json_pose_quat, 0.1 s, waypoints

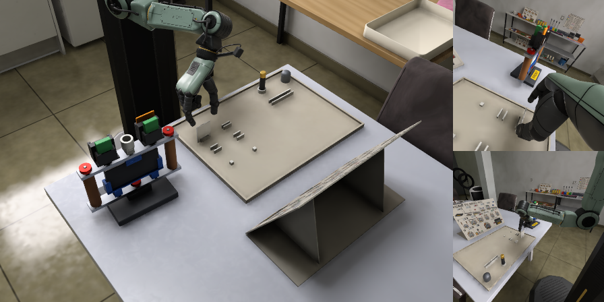R 407 238 866, 20 18 -96, 60 -80 -2, 38, tips 19 17 149, 19 95 150, 8 52 89, -13 49 79. Base. Camera 1455 265 1778, -70 3 -71, 4 100 1
{"arm": {"position": [0.407, 0.238, 0.866], "rotation": [0.052, -0.940, -0.312, -0.124], "gripper": 0.038, "thumb": [0.019, 0.017, 0.149], "index": [0.019, 0.095, 0.150], "middle": [0.008, 0.052, 0.089], "ring": [-0.013, 0.049, 0.079]}, "base": [0.000, 0.000, 0.000]}

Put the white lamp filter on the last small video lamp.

{"arm": {"position": [0.407, 0.238, 0.859], "rotation": [0.054, -0.940, -0.313, -0.124], "index": [0.020, 0.095, 0.150]}}
